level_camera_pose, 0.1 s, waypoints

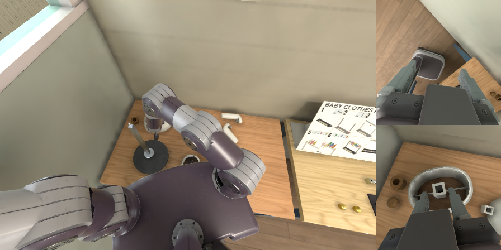R -197 796 502, -17 76 63, 96 -1 27, 45. L -450 601 -106, -3 100 -2, -40 1 92, 94. Base. Camera 910, 0 87 50, 100 0 0
R451699375483576563596499527045 L387650224497600498460501592094 B500500500

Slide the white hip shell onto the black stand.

R450704379482576562596500527045 L387650224497600499461500592094
